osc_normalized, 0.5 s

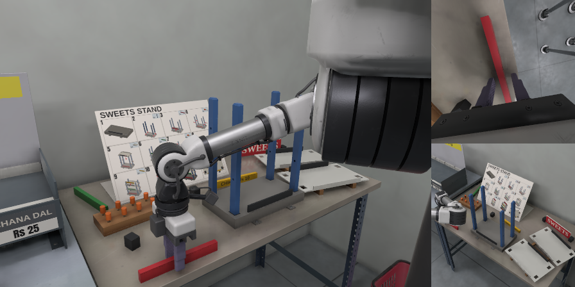R 592 34 22, 0 0 -100, -100 3 0, 36. Base. Camera 106 278 457, 77 -56 -31, -58 -81 1

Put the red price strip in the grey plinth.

[-0.002, -0.002, -0.015, 0.000, 0.000, 0.000, 1.00, 0.000, 0.000, 0.000]
